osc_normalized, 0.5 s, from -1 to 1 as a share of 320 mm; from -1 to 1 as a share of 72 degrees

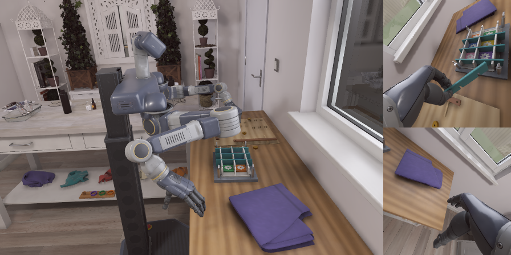R 140 -526 202, 0 0 -100, 96 -27 0, 96, tips 15 -12 123, 21 106 124, 4 106 125, -13 107 122, -28 104 102. L 507 204 142, -1 1 -100, -58 81 1, 1, tips 15 -39 124, 23 -55 125, 7 -54 126, -10 -42 56, -22 -42 51. Base. Camera 113 -1178 755, 10 91 -40, 99 -13 -5

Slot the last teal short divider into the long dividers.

[0.000, -0.001, -0.001, 0.000, 0.000, 0.000, -1.00, 0.000, 0.000, 0.000, 0.000, 0.000, 0.000, 0.000, 0.000, 0.000, 0.000, 0.000, 0.000, 0.000, 0.000, 0.000, -0.068, -0.426, 0.029, 0.003, 0.008, -0.272, 1.00, 0.000, 0.000, 0.000, 0.000, 0.000, 0.000, 0.000, 0.000, 0.000, 0.000, 0.000, 0.000, 0.000, 0.000, 0.000, 0.000, 0.000, 0.000]
